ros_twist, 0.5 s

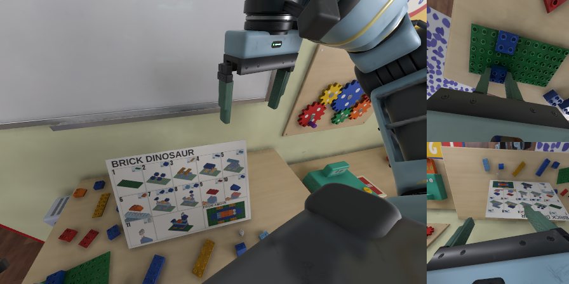R 369 -226 432, 0 0 -100, 0 100 0, 110. L 366 326 27, 1 0 -100, -5 -100 0, 30. Base. Camera 179 -40 563, 67 -36 -65, -47 -88 0

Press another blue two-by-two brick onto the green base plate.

right_twist: {linear: {x: 0.000, y: 0.000, z: 0.000}, angular: {x: 0.00, y: 0.00, z: 0.00}}
right_gripper: {position: 0.110}
left_twist: {linear: {x: -0.001, y: 0.001, z: 0.001}, angular: {x: -0.01, y: 0.00, z: 0.00}}
left_gripper: {position: 0.042}
cmd_vel: {linear: {x: 0.000, y: 0.000}, angular: {z: 0.000}}
